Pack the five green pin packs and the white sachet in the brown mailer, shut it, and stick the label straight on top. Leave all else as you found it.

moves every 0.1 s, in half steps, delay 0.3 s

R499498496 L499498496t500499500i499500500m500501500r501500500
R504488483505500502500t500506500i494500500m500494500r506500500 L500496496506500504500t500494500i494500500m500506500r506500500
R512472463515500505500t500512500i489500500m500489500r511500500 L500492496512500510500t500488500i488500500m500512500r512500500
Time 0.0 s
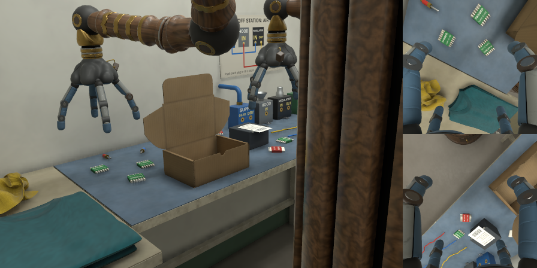C516 R557554533499600500437500578195t500390679i609500679m500609679r391500679e652480488 L421558507500600500591500542195t500610679i610500679m500390679r390500679e507498447

R516464451520500507500t500511500i489500500m500489500r511500500 L502490495518500513500t500489500i488500500m500512500r512500500
R516464451520500507500t500508500i489500500m500489500r511500500 L502488493518500513500t500491500i489500500m500511500r511500500
R509476467512500504500t500506500i489500500m500489500r511500500 L500492496512500508500t500494500i489500500m500511500r511500500
R499490487t500505500i489500500m500489500r511500500 Lt500495500i489500500m500511500r511500500
Rt500506500i489500500m500489500r511500500 Lt500495500i489500500m500511500r511500500
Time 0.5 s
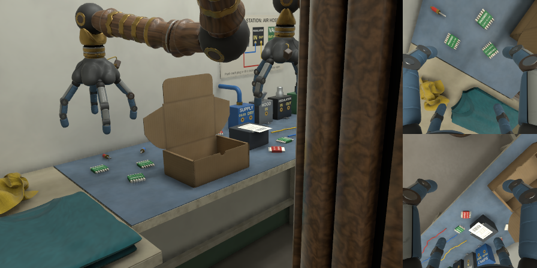C516 R560547524494599513438486577174t500403679i596500679m500596679r404500679e663482481 L421556507491599512591503542172t500596679i596500679m500404679r404500679e514503442

Rt500507500i489500500m500489500r511500500 L496502500500500500500t500493500i489500500m500511500r511500500
Rt500508500i489500500m500489500r511500500 Lt500492500i489500500m500511500r511500500
R502496495t500508500i489500500m500489500r511500500 Lt500491500i488500500m500512500r512500500
Rt500508500i489500500m500489500r511500500 Lt500491500i488500500m500512500r512500500
R502496493t500509500i489500500m500489500r511500500 L500496494t500491500i488500500m500512500r512500500
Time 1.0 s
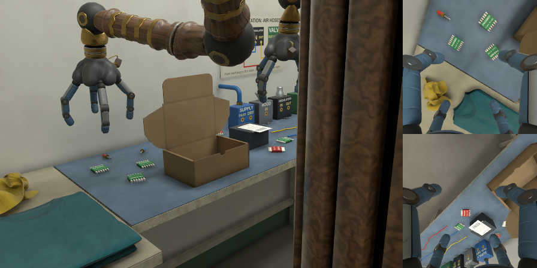C516 R560546523494599514438485577143t500415679i578500679m500578679r422500679e663482480 L421556507490599513591503542142t500585679i577500679m500423679r423500679e514504441

R502496493t500509500i488500500m500488500r512500500 L500496494t500491500i488500500m500512500r512500500
Rt500509500i488500500m500488500r512500500 Lt500491500i489500500m500511500r511500500
Rt500510500i495500500m500495500r505500500 Lt500490500i495500500m500505500r505500500
Rt500511500i494500500m500494500r506500500 Lt500488500i496500500m500504500r504500500
Rt500512500 Lt500488500
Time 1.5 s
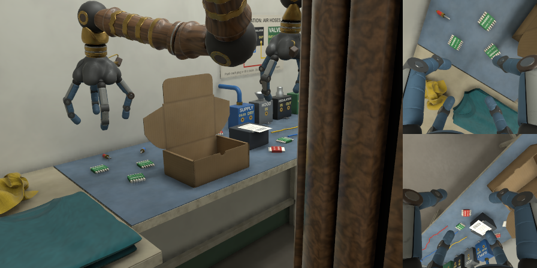C516 R561546523494599514438485577115t500427679i562500679m500562679r438500679e664482480 L422556506490599513591503542113t500572679i561500679m500439679r439500679e515504440

Rt500503499i493500499m500493499r507500499 Lt500494499i488500498m500512498r512500498
Rt500512497i480500495m500480495r520500495 Lt500498500i499500500m500501500r501500500 B501499501
Rt500503499i497500499m500497499r503500499 Lt500498500i501500500m500499500r499500500 B504494506
Rt500502501i505500501m500505501r495500501 B509484514
R500500500 B516473524
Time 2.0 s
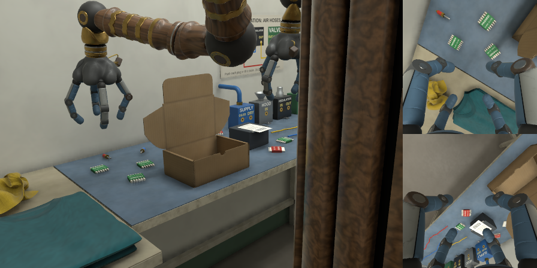C516 R561546523494599514438485577091t500441678i551500678m500551678r449500678e664482480 L421556506490599513591503542091t500559679i552500678m500448678r448500678e515504441

B523464532
B528457538
B531452543
Ri501500500m500501500r499500500 B533449547
B534448549
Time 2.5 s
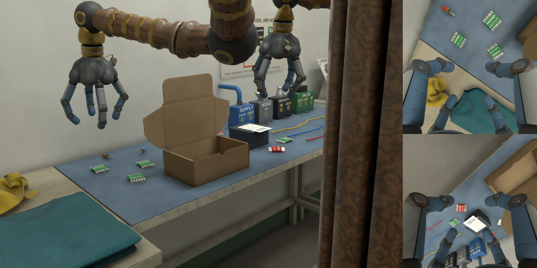C516 R556546537493599514430485570093t500443679i556500679m500556679r444500679e663482505 L419556506489599512586503551093t500557679i556500679m500444679r444500679e518504451

B534449548
B532451545
B528456540
B523463534
B518472526
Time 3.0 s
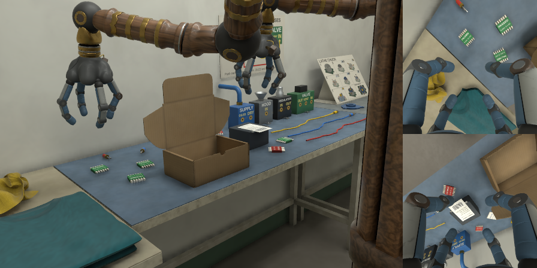C516 R543546562490599512419485556094t500443679i557500679m500557679r443500679e654482549 L414556507487599510575504566093t500557679i556500679m500444679r444500679e522504470

B512481518
B505492508
hold
hold
hold
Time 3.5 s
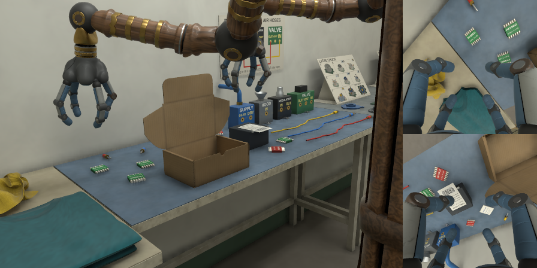C516 R535546573489599511414485549094t500443679i557500679m500557679r443500679e647482570 L411556507486599509569504572093t500557679i556500679m500444679r444500679e522504479

hold
hold
hold
hold
hold
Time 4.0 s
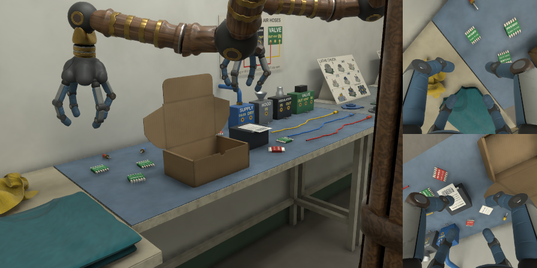C516 R536546572489599511414485549094t500443679i557500679m500557679r443500679e647482569 L411556506486599509569503572093t500557679i556500679m500444679r444500679e522504479

hold
R501506497e496508501 L501506497e494504502
R499520498e496522501 L500520500e494518502
R499536498e496536500 L499536498e496534501
R499546498e496544500 L499548498e496542500
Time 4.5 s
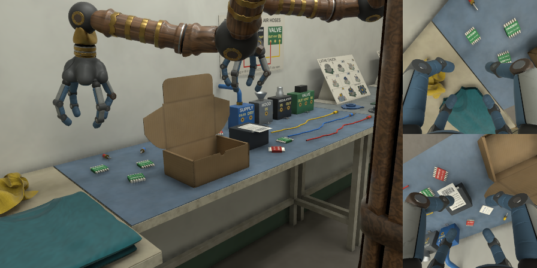C516 R536546572489599511414485549094t500443679i557500679m500557679r443500679e647483569 L411556506486599509569503572093t500557679i556500679m500444679r444500679e522504479

R501550497e497548499 L501550497e497544497
R500544496e496544500 L500544496e496542500
R500540496e496542500 L500540496e496540501
R499534496e494540502 L500536496e494538502
R499524498e493534505 L501526497e494534507
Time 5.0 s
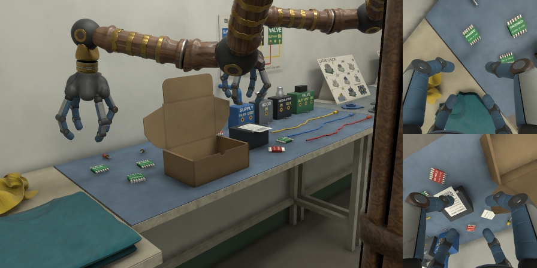C516 R536559572489599511414485549094t500443679i557500679m500557679r443500679e647494569 L411569507486599509569504572093t500557679i556500679m500444679r444500679e522516478

L499510498
hold
hold
R500500496
hold
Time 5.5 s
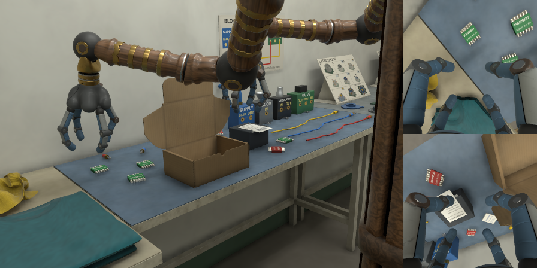C516 R536564572489599511414485549094t500443679i557500679m500557679r443500679e647501569 L411574507486599509569504572093t500557679i556500679m500444679r444500679e522523479

hold
L499500496
L493496492
L486494486501500502500e485504493
L480494482501498504500e482510487
L476492477501498504500e480512486
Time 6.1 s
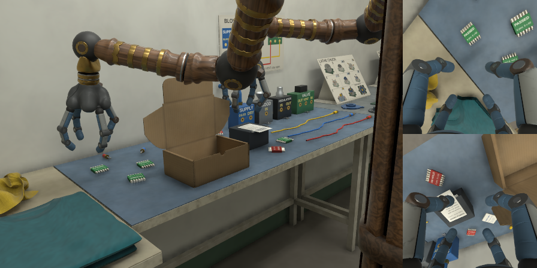C516 R536565572489599511414485549094t500443679i557500679m500557679r443500679e647501569 L411574506486599509569504572093t500557679i556500679m500444679r444500679e521522479

L470490473501498504500e475514484
L466488468502498506500e471518479
L465488464502498506500e468520474
L463488459500498506500e465522470
L459488454500498506500e464522467
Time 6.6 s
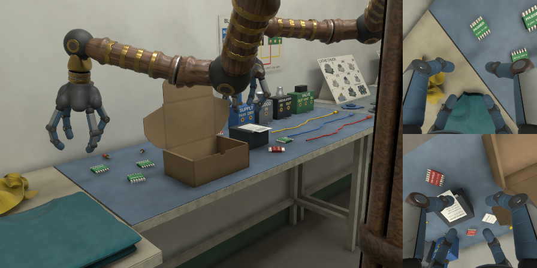C516 R536565572489599511414485549094t500443679i557500679m500557679r443500679e647501569 L403572500482598509568506573093t500557679i556500679m500444679r444500679e516526474

L460490451500498506500e463526460
L464490450502500506500e464528456
L467492448502500506500e465528453
L470496445500500506500e467528448
L475498445500502504500e470530445
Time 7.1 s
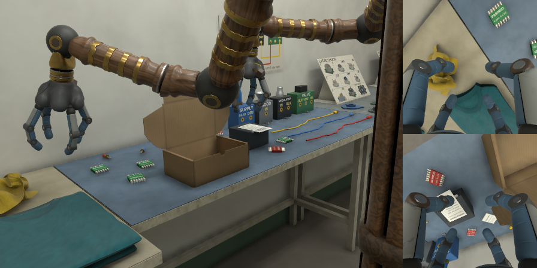C516 R536565572489599511414485549094t500443679i557500679m500557679r443500679e647501569 L391568487476597509566509574093t500557679i556500679m500444679r444500679e507534464

L480500448500506504500e470528445
L485500456499512503500e475526445
L490496469499520503500e474522448
L494488485500532504500e474516454
L499482498500542504500e475510462
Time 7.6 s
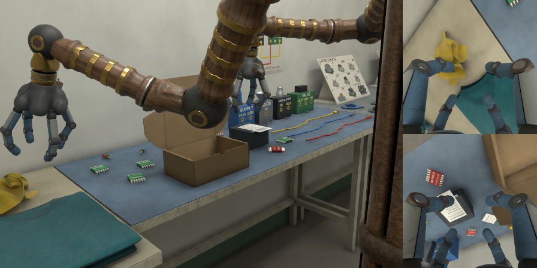C516 R536565572489599511414485549094t500443679i557500679m500557679r443500679e647501569 L386568474473596510571513569093t500556679i556500679m500444679r444500679e499542449

L504476509498550505500e473504468
L506474515498554505500e471502470
L508478516500552504500e473502469
L511486517503544501500e475504469
L515492522506534500500e478504470
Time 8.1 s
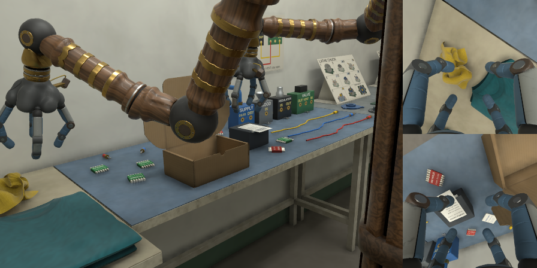C516 R536565572489599511414485549094t500443679i557500679m500557679r443500679e647501569 L386563476474595518591518537093t500556679i556500679m500444679r444500679e492545438

L520498529511522496500e482504470
L524504534514512491500e483502472
L528508534517504487500e485502472
L531510535516500485500e487504473
L534512532515498484500e488504475
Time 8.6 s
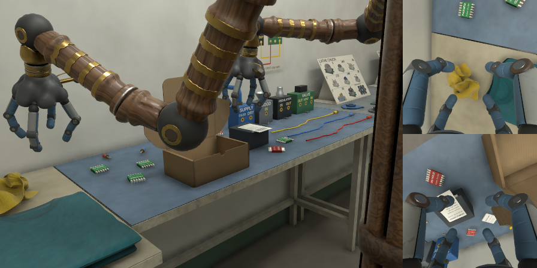C516 R536565572489599511414485549094t500443679i557500679m500557679r443500679e647501569 L391562484483594530598515510093t500556679i556500679m500444679r444500679e487546429

L534512528514498482500e491502476
L533512524513498482500e491502478
L533512519511498483500e494502479
L532512516511498483500e495502482
L529508515509498484500e494502485
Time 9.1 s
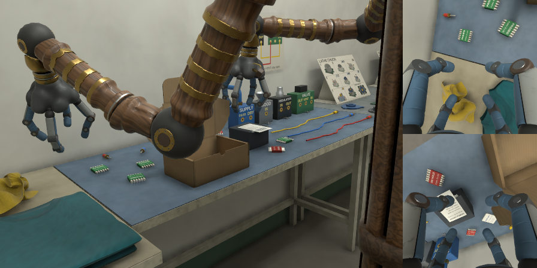C516 R536565572489599511414485549094t500443679i557500679m500557679r443500679e647501569 L400565493496591541599499512093t500556679i556500679m500444679r444500679e486548421

L528508511506498487500e495502487
L524506508505500490500e496500489
L519504505505500490500e497500493
L514504503503498492500e496500495
L511502502502500495500
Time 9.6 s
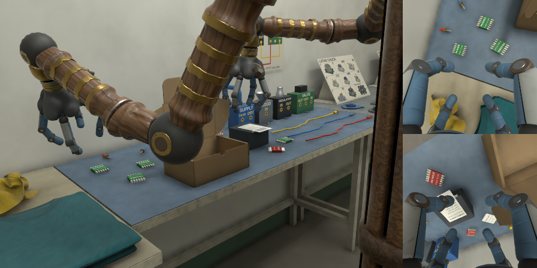C516 R536565572489599511414485549094t500443679i557500679m500557679r443500679e647501569 L409568498507588547598485513093t500556679i556500679m500444679r444500679e485549417

L506500500
hold
hold
hold
hold
hold
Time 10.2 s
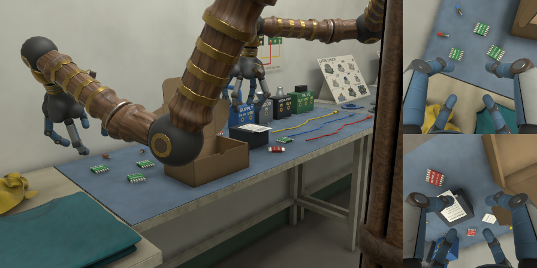C516 R536565572489599511414485549094t500443679i557500679m500557679r443500679e647501569 L411569499511587548597481513093t500556679i556500679m500444679r444500679e485549416

L497500499
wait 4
L500494500
L497488503501500502500
L493482505500502506500e487494499
L491476505501504508500e483492494
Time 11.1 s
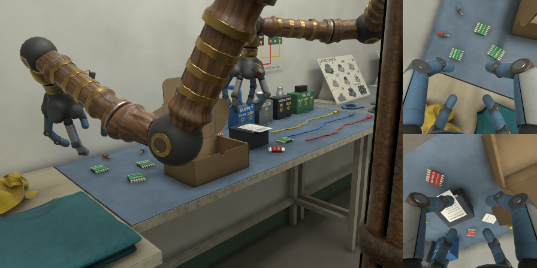C516 R536565572489599511414485549094t500443679i557500679m500557679r443500679e647501569 L410568499511587548597481513093t500556679i556500679m500444679r444500679e485549416

L490472506502504510500e481490495
L488468509501504513500e480490497
L486462509499504515500e475488497
L487456511499506515500e472486494
L487454511500506517500e469484491
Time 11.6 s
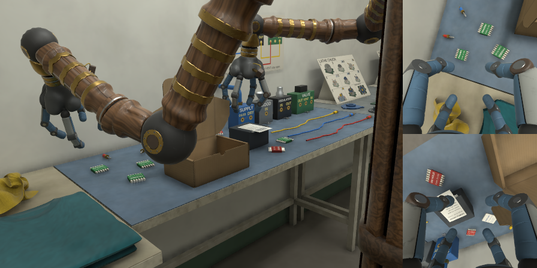C516 R536565572489599511414485549094t500443679i557500679m500557679r443500679e647501569 L407562501505587548599489510093t500556679i556500679m500444679r444500679e481547415

L486454509501508519500e469484486
L488452509499508520500e466484485
L490454508497508520500e466482483
L492456507498510522500e464480479
L495458504498510522500e465480475
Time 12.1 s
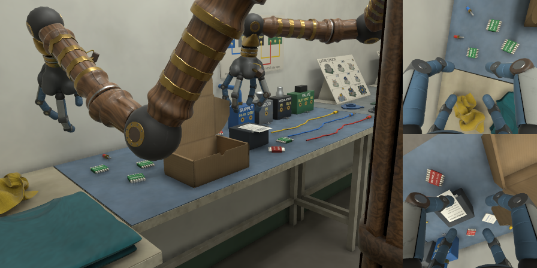C516 R536565572489599511414485549094t500443679i557500679m500557679r443500679e647501569 L403550505493588547600506504093t500556679i556500679m500444679r444500679e473544411

L498462501496510523500e465480470
L502468499495512521500e464478469
L505474496495512519500e465476464
L508480493493512520500e466476462
L511488489491514521500e469476458
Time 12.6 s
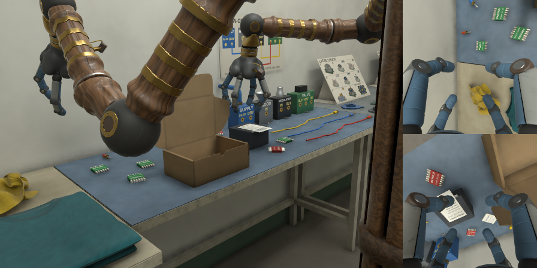C516 R536565572489599511414485549094t500443679i557500679m500557679r443500679e647501569 L401539506479587545596527493093t500556679i556500679m500444679r444500679e464539403

L514496486490514519500e471476458
L517502483491514516500e474476454
L520510480490514512500e476476454
L522518474488512513500e478476453
L525524471487512511500e481476451
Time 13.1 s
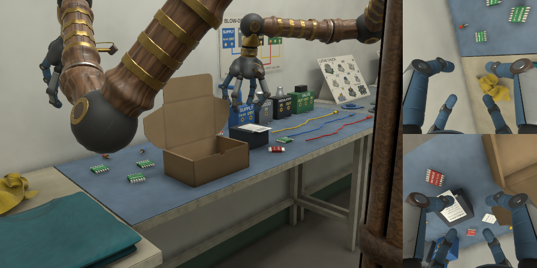C516 R536565572489599511414485549094t500443679i557500679m500557679r443500679e647501569 L404537503468585541587544478093t500556679i556500679m500444679r444500679e457533391

L526528467488512509500e484476453
L525530465488512507500e487478454
L527536464487512505500e490480457
L527536464488510502500e491478459
L528536461488510502500e493480460
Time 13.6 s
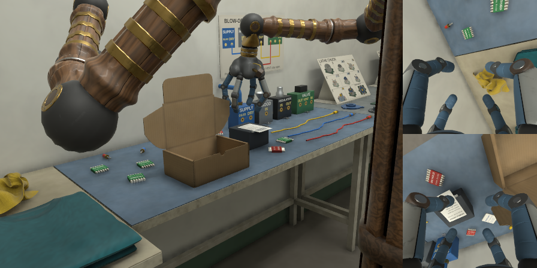C516 R536565572489599511414485549094t500443679i557500679m500557679r443500679e647501569 L411546494462586535578550462093t500556679i556500679m500444679r444500679e453527376

L526534460490508502500e495482464
L524532463489508500500e496484467
L526530467491508499500e498486473
L523528470491506499500e499488475
L519522471493504498500e497490480
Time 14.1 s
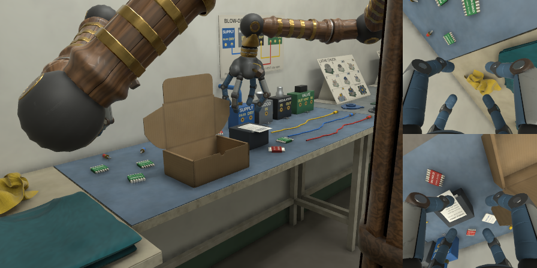C516 R535565572489599511414485549094t500443679i557500679m500557679r443500679e647501569 L417555485463588530573548451093t500556679i556500679m500444679r444500679e452523364

L517518476496504500500e500492483
L513514482496502500500e498494490
L508508488e497494497
L506504493
hold
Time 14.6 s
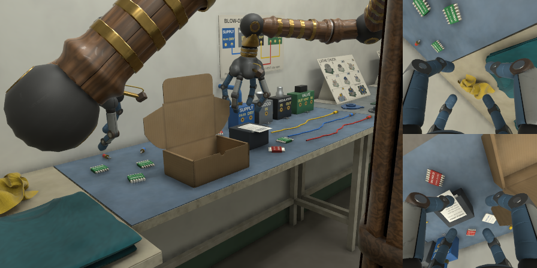C516 R535564572489599511414485549094t500443679i557500679m500557679r443500679e647501569 L422561478464589526571545446093t500556679i556500679m500444679r444500679e453520357

L502498499
hold
hold
R521506505504492500500 L497476514497504497500
R541514512510482503500 L491458533496506495500
R551518517514476503500 L486474559496506495500
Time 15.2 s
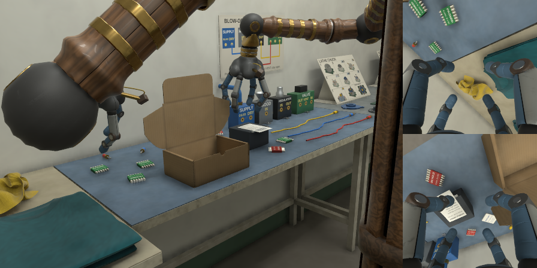C516 R535565572489599511414485549094t500443679i557500679m500557679r443500679e647501569 L422562477464590526571544446093t500556679i556500679m500444679r444500679e453520357

R554520513519472504500 L480500583499508496500e462484579
R553520510520470501500 L477520592502512499500e471488575
R552518506517470500500 L477530590505512502500e483496568
R549514505513470495500 L477538586504512505500e487500567
R549514505512470491500 L478542583503512503500e488498569
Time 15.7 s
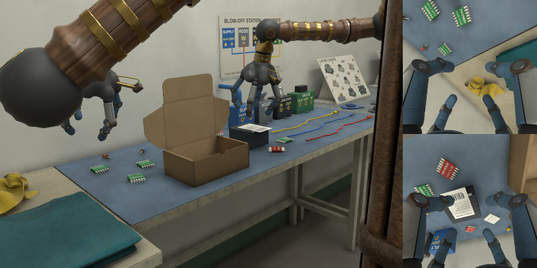C516 R548570576484596522406478525094t500443679i557500679m500557679r443500679e664498565 L418559495470592526569540439093t500556679i556500679m500444679r444500679e443515374

R548516507508470488500 L478546583501512504500e491496572
R546516508506468487500 L478548581501512502500e493494576
R545516511506468487500 L479550574492512495500e489482590
R545516513506468487500 L479548564482510487500e488470608
R542518516506468487500 L484542553478506483500e492464612
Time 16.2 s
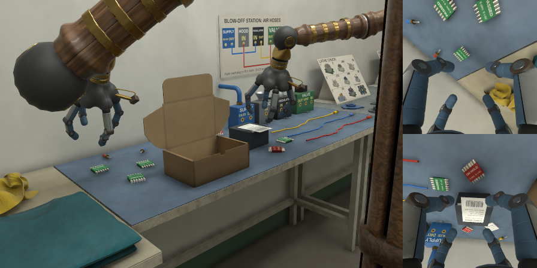C516 R561574578484595527401485494094t500443679i557500679m500557679r443500679e675488564 L411571519471591529561541432093t500556679i556500679m500444679r444500679e440514394

R541520518503468486500 L488538541477504479500e500464611
R536520522499470485500 L489536532477504479500e508464610
R533522526492472484500 L489538528479504478500
R528522528485474484500 L493540520483504483500
R522522530482474486500 L495538510487502488500
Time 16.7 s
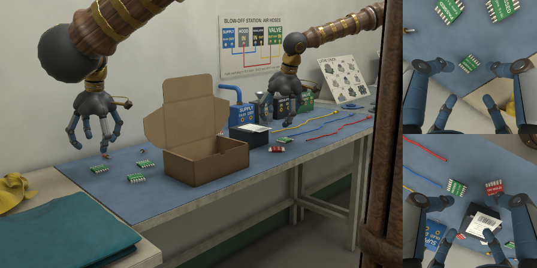C516 R573581584488596525408499461094t500443679i557500679m500557679r443500679e679476566 L407585534492599508561511422093t500556679i556500679m500444679r444500679e439504424

R518524531480476486500 L498522501492500495500
R517526532480478486500 L500506496
R510526526481482490500e457496521
R505526519485488495500e463502516 L500498496
R504516511e476508509
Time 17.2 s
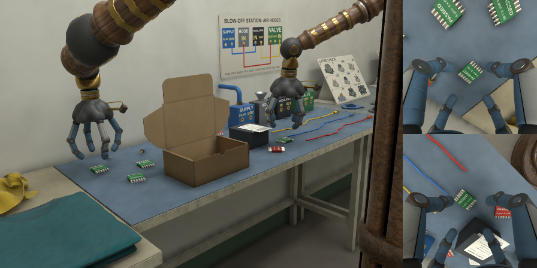C516 R579588592497600507419502442094t500443679i557500679m500557679r443500679e672467572 L407592536500600499561499420093t500556679i556500679m500444679r444500679e443501440

Re489506504
R501498497500500500500
hold
hold
hold
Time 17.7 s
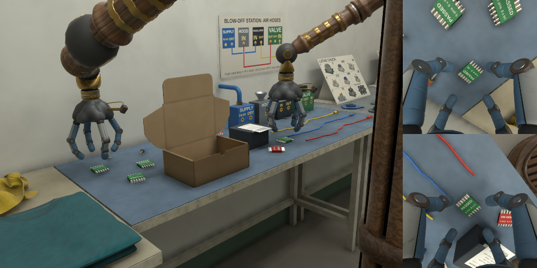C516 R580592595499600500422499437094t500443679i557500679m500557679r443500679e668468574 L407592536500600499561500420093t500556679i556500679m500444679r444500679e443501440

hold
R499498498
R497500497
R497500497
hold
R499498498
hold
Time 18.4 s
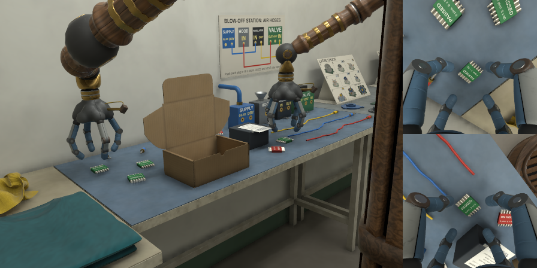C516 R579592595499600500422499437094t500443679i557500679m500556679r443500679e667468574 L407592536500600499561500420093t500556679i556500679m500444679r444500679e443501440

R499504498t500505500i496500500m500496500r504500500 L500504496t500496500i496500500m500504500r504500500
R500524500t500510500i490500500m500491500r510500500 L499524496t500490500i491500500m500509500r509500500
R500544500501502497500t500513500i488500500m500488500r512500500 L499544496t500488500i488500500m500512500r512500500
R500552500t500513500i488500500m500488500r512500500 L501552497t500488500i488500500m500512500r512500500
R500544500t500513500i488500500m500489500r512500500 L501544497t500488500i488500500m500512500r512500500
R499530496t500513500i488500500m500489501r512500500 L501526497t500488500i488500500m500512500r512500500
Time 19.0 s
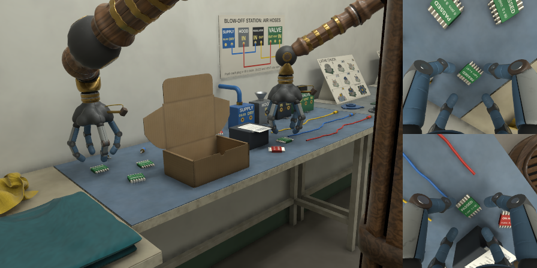C516 R580598596500600500422500438076t500452679i549500679m500548679r451500679e666472574 L406597536500600499561499421077t500548679i549500679m500451679r451500679e445503442

R500516494502500499500t500513500i487500500m500489501r513500500 L501512497t500488500i488500500m500512500r512500500e509494518
R498504494t500501500i487500500m500488500r513500500 L500504496t500487500i488500500m500512500r512500500e506492515
Rt500499499i487500500m500500499r513500500 Lt500487500i487500500m500500499r513500500
Rt500509497i497500498m500492496r503500498 Lt500495498i497500499m500505498r503500499
Rt500514496i495501496m500490495r504500496 Lt500493496i492500496m500512496r508500496
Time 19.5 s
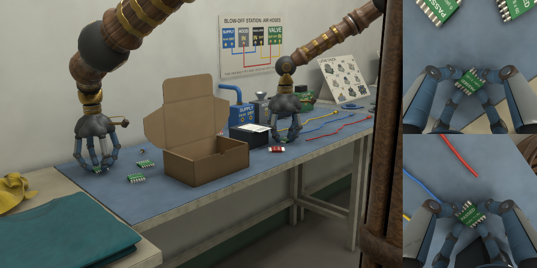C516 R580604596500600500421500438050t500465681i531500680m500535681r469500679e664476573 L407604536500600499561499420046t500532680i532500679m500466680r468500679e448504444

Rt500511497i494501495m500489496r505500495 Lt500492495i492500495m500515495r510501494
L499506498502500499500i491500496m500515495r511500495
Rt500507497i494500497m500490497r504500498 Lt500489495i489499495m500515494r512499494
Ri493500497m500489496r506500498 Lt500488494i488499494m500517493r514499493
Rt500508496i492500496m500488495r507500497
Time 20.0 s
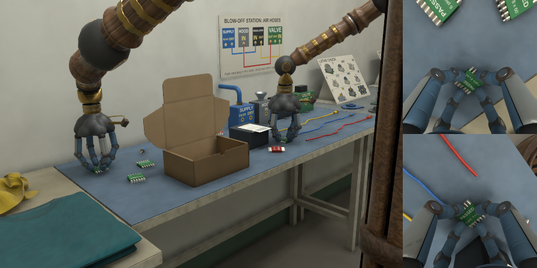C516 R580604596500600500421500438041t500470679i528500678m500531678r473500677e664476573 L407603536500600500561500421041t500529680i526501678m500469679r472501679e448504444

Rt500509496i491501496m500487495r508500497 Lt500486494i486499493m500519492r516499492
Rt500510496i489501495m500486494r509500496 Lt500485493i485499492m500520491r517499491
Rt500511496i488501495m500485494r510500495
Rt500512495i487501494m500484493r511500494
Rt500513494i486501493m500482492r512500493
hold
R499504498 L501502497
R499492498 L501490497
R499474498 L501472497
R501448497 L500446496
R502434495e507458506 L502432495
R500440494e503460507 L500440494
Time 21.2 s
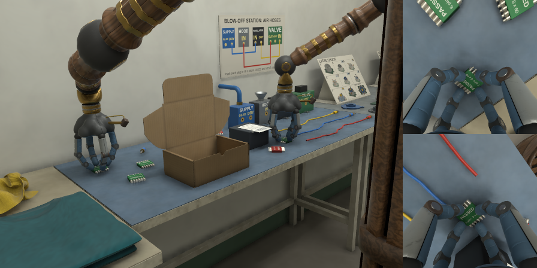C516 R579603596500600500421500438041t500470679i528500678m500531679r473500677e665475574 L406603536500600500561500421040t500529679i526500678m500469680r472500679e446504443

R501458497 L500460496
R500480500 L501482497
hold
R499498498
hold
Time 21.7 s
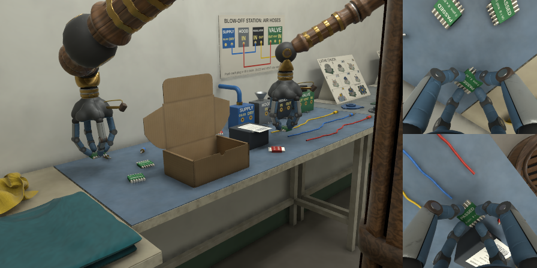C516 R580590596500600500421500438041t500471679i528500678m500531679r473500677e668466574 L407589536500600500561500421040t500528679i526500678m500468680r472500679e442501438

L501490491501500502500
L508470476507504506500e483502461
L515456460511508511500e474508422
L520460445514508514500e477520402
L526470439516508513500e486528396
